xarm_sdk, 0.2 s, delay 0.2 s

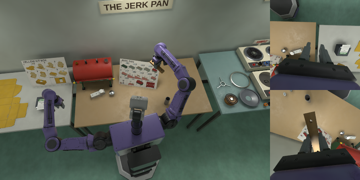R 530 -324 485, 0 0 -100, -40 92 0, 27. L 449 519 368, 1 0 -100, 32 95 0, 32. Base. Camera -224 91 1591, 46 -14 -88, -28 -96 0
right.set_servo_cartesian([529.8, -323.8, 484.9, -179.8, 0.1, -156.5])
right.set_gripper_position(243)
left.set_servo_cartesian([449.5, 518.8, 367.5, 180.0, 0.4, 161.1])
left.set_gripper_position(291)
base.move(0.0, 0.0, 0.0)

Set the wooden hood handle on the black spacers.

right.set_servo_cartesian([532.9, -327.0, 482.9, -180.0, 0.1, -156.5])
right.set_gripper_position(152)
left.set_servo_cartesian([454.8, 515.4, 366.4, 179.9, 0.0, 161.1])
base.move(10.4, 0.3, 2.2)
